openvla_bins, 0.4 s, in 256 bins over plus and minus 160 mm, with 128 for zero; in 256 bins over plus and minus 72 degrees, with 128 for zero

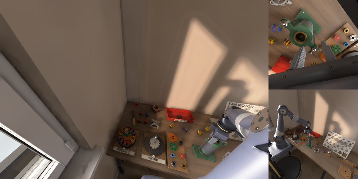R 469 298 541, 0 81 59, -68 43 -59, 42. Base. Camera 764, 0 -81 -59

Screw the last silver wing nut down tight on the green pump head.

124 127 132 128 128 128 98 128 128 128
